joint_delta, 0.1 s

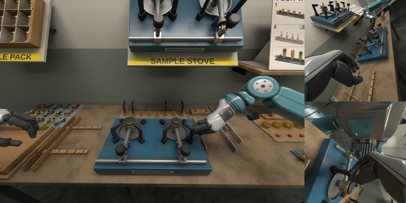R joints 91 60 -65 106 129 -72 -111, 490 -164 142, 44 49 -75, -76 65 -2, 8, tips 15 35 125, 21 59 126, 4 58 126. L joints 124 105 -90 117 124 -67 -36, 409 385 182, 17 -20 -97, -65 72 -26, 22, tips 15 -28 124, 21 -65 125, 5 -65 125. Torso joints 185. Base. Head 0 33. Camera 212 0 438, 84 0 -54, 0 -100 0

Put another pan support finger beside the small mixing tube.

R541501479501509503529512t500492500i500508500m500508500 L501500502500501498501501t500500500i500500500m500500500 T499 B500500500 E499500
